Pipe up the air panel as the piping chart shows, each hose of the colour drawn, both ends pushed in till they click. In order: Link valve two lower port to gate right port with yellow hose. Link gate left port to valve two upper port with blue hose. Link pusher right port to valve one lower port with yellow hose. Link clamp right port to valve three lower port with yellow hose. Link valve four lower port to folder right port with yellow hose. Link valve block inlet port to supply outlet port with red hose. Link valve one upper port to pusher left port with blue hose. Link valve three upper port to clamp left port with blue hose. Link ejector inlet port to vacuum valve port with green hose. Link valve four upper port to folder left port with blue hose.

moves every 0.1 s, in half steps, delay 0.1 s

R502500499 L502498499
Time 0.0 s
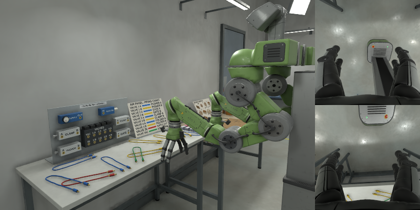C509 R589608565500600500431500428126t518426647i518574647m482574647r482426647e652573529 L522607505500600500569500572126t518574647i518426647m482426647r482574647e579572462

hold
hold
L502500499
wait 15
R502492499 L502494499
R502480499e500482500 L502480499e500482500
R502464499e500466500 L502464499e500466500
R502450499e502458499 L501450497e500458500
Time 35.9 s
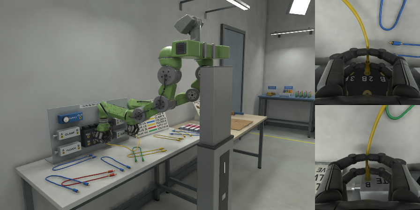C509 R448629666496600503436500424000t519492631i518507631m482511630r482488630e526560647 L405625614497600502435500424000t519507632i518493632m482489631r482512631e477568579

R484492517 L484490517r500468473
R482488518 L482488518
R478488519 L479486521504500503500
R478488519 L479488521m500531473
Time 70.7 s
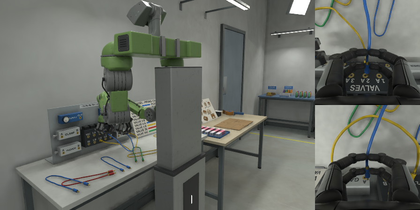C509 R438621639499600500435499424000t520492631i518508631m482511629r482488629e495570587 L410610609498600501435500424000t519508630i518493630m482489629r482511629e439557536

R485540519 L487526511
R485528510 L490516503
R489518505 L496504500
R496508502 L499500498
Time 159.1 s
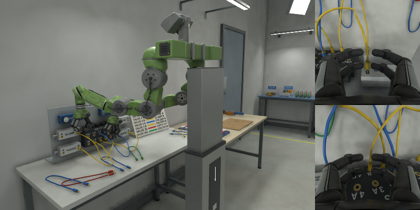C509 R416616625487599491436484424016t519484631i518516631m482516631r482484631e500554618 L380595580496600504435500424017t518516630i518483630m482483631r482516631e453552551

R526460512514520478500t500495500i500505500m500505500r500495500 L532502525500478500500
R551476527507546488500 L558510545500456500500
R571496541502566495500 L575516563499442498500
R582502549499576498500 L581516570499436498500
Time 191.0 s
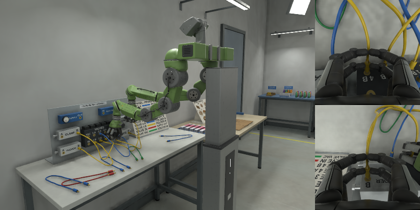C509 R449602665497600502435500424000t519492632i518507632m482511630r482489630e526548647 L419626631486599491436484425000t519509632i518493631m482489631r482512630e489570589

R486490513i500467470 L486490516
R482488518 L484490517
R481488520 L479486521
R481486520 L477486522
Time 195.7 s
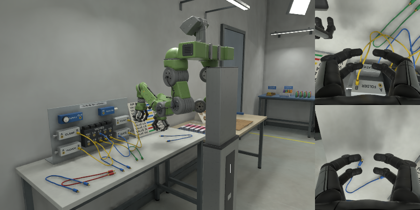C509 R505619658500600500414500551026t518480630i518521630m482521631r482479631e579566636 L468595643491599505446500416020t518518630i518482631m482482630r482518631e514561579

B494514493
B492520491
B489527489
B486532486
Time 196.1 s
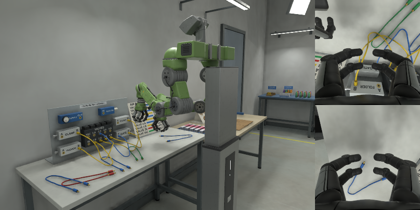C509 R505619653500600500415500553026t518480630i518521630m482521631r482479631e578566631 L467595639491599505444500417020t518518630i518482631m482482630r482518631e512561575

B484537484
B483542482
B481547479
B479551477
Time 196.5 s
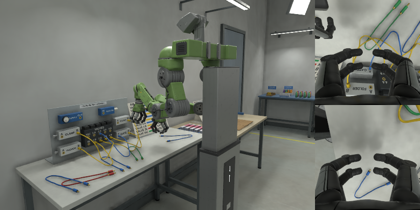C509 R503619639500600500418500557026t518480630i518521630m482521631r482479631e576566615 L465595627491599506440500420020t518518630i518482631m482482630r482518631e507561562

B477555476
B476559475
B475561473
B474564472
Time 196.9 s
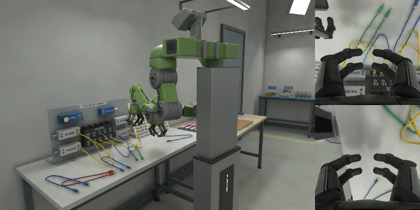C509 R499619620500600500422500563026t518480630i518521630m482521631r482479631e570566591 L460595610492599507434500425020t518518630i518482631m482482630r482518631e497561543

B473566471
B473568470
B472568470
B472569470
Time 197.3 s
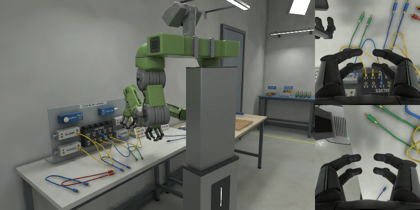C509 R492619595500600500429500570026t518480630i518521630m482521631r482479631e559566556 L452595589493599508427500431020t518518630i518482631m482482630r482518631e481561516

B472569470
B473568470
B473566471
B474565472
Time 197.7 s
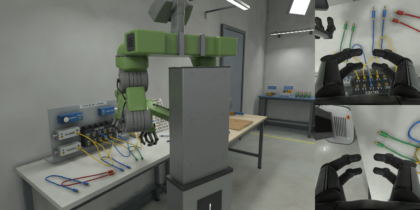C509 R483619572500600500435500576026t518480630i518521630m482521631r482479631e546566528 L443595570493599508422500438020t518518630i518482631m482482630r482518631e466561495

B475562473
B475559474
B477556475
B478553477
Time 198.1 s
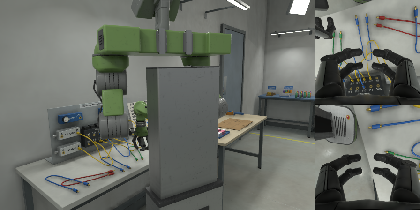C509 R474619553500600500441500581026t518480630i518521630m482521631r482479631e533566504 L433595554494599509417500444020t518518630i518482631m482482630r482518631e450561478

B480549479
B482543481
B484538483
B486533485
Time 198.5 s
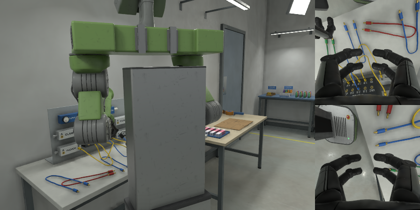C509 R466619539500600501446500584026t518480630i518521630m482521631r482479631e522566487 L425595542495599509414500449020t518518630i518482631m482482630r482518631e438561466

B488528487
B490523490
B493517493
B496511496
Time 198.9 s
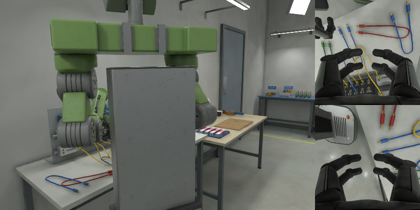C509 R462619533500600500448500586026t518480630i518521630m482521631r482479631e517566480 L422595537495599509412500452020t518518630i518482631m482482630r482518631e433561461

hold
hold
hold
hold
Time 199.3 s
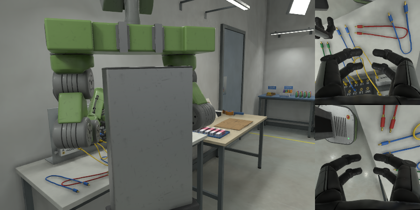C509 R461619532500600500449500586026t518480630i518521630m482521631r482479631e515566478 L421595536495599509412500452020t518518630i518482631m482482630r482518631e431561459

hold
hold
hold
hold
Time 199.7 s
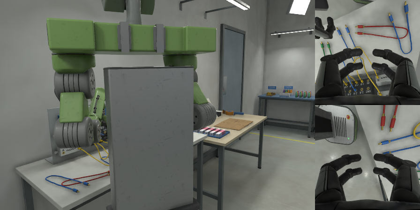C509 R461619532500600500449500586026t518480630i518521630m482521631r482479631e516566478 L421595536495599509412500452020t518518630i518482631m482482630r482518631e431561459

hold
hold
hold
R506500495 L503522496
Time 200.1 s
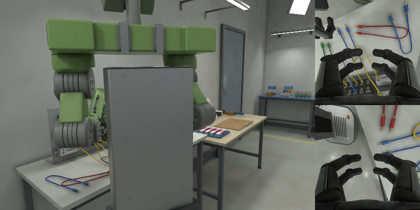C509 R461619532500600500449500586026t518480630i518521630m482521631r482479631e516566478 L421595536495599509412500452020t518518630i518482631m482482630r482518631e431561459

R512500492 L503550496
L505580496
R505500497 L505600496
L505608496
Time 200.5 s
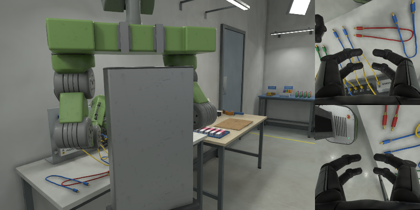C509 R463619531500600501449499586026t518480630i518521630m482521631r482479631e517566477 L422608536495599509412500452020t518518630i518482631m482482630r482518631e431566457

L505604496
L505586496
L505564496503502501500
L503534496
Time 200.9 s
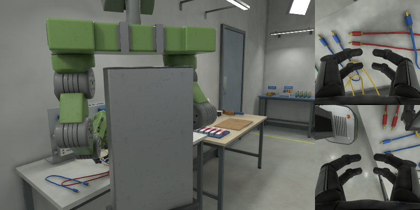C509 R463619531500600500449500586026t518480630i518521630m482521631r482479631e517567477 L422630536495599509412500453020t518518630i518482631m482482630r482518631e431576454

hold
L501500497
hold
hold
hold
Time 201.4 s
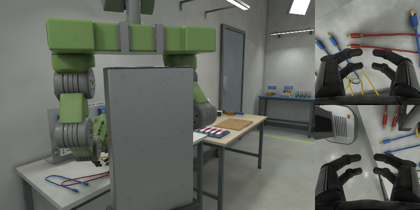C509 R463619531500600500449500586026t518480630i518521630m482521631r482479631e517567477 L422631535495599509412500453020t518518630i518482631m482482630r482518631e431577453

R499498498
hold
hold
R499500498
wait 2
L501512497
L499528498
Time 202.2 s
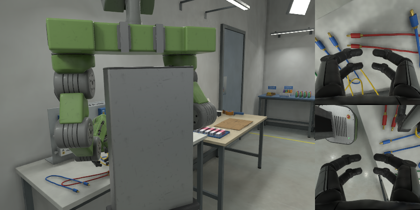C509 R462619531500600500449500586026t518480630i518521630m482521631r482479631e517566477 L422631535495599510412500453020t518518630i518482631m482482630r482518631e431577453

L500542500499500498500
L500548500
L499542498
L499532498
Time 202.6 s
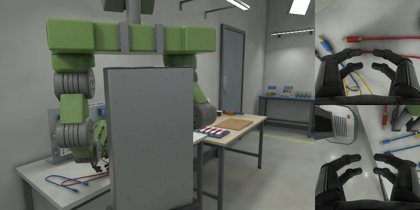C509 R462619531500600500449500586026t518480630i518521630m482521631r482479631e517566477 L422642536496600509412500453020t518518630i518482631m482482630r482518631e431579453

L498520501
L496510506
L491504518
L486498527
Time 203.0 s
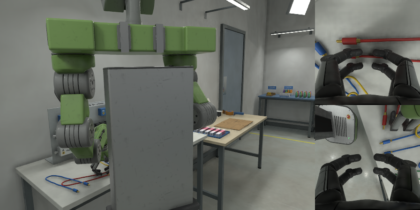C509 R462619531500600500449500586026t518480630i518521630m482521631r482479631e517566477 L421645538496600509412500453020t518518630i518482630m482482630r482518631e431580455

L488486521
L496474511500502500500t500503500i500498500m500497500r500503500
L501466502500518500500i500497500
L505466496498536501500
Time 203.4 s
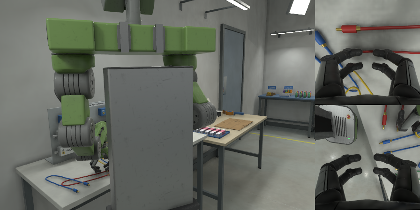C509 R462619531500600500449500586026t518480630i518521630m482521631r482479631e517566477 L420641541496600509411500455022t518519630i518481631m482481630r482519631e430578458

L505472497497558499500
L506480499495574498500
L505484502493580499500
L505488502494580501500
